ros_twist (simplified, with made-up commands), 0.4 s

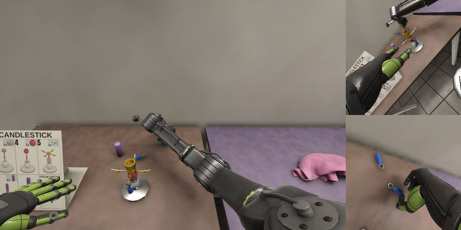R 618 -376 29, 0 -1 -100, 43 -91 1, 16, tips 17 25 106, 17 69 108, 6 43 74, -10 40 66, -21 39 59. L 392 105 207, 1 -1 -100, -58 82 -1, 47, tips 69 -88 87, 34 -144 96, 6 -155 100, -23 -148 93, -49 -123 83. Base. Camera 95 -52 623, 66 -48 -58, -59 -81 0

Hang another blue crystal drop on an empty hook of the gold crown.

right_twist: {linear: {x: 0.004, y: 0.000, z: -0.064}, angular: {x: 0.00, y: 0.00, z: 0.00}}
right_gripper: {position: 0.016}
right_thumb: {thumb_x: 0.000, thumb_y: 0.000, thumb_z: 0.000}
right_index: {index_x: 0.000, index_y: 0.000, index_z: 0.000}
right_middle: {middle_x: 0.000, middle_y: 0.000, middle_z: 0.000}
right_ring: {ring_x: 0.000, ring_y: 0.000, ring_z: 0.000}
right_little: {little_x: 0.000, little_y: 0.000, little_z: 0.000}
left_twist: {linear: {x: 0.000, y: 0.000, z: 0.000}, angular: {x: 0.00, y: 0.00, z: 0.00}}
left_gripper: {position: 0.047}
left_thumb: {thumb_x: 0.000, thumb_y: 0.000, thumb_z: 0.000}
left_index: {index_x: 0.000, index_y: 0.000, index_z: 0.000}
left_middle: {middle_x: 0.000, middle_y: 0.000, middle_z: 0.000}
left_ring: {ring_x: 0.000, ring_y: 0.000, ring_z: 0.000}
left_little: {little_x: 0.000, little_y: 0.000, little_z: 0.000}
cmd_vel: {linear: {x: 0.000, y: 0.000}, angular: {z: 0.000}}
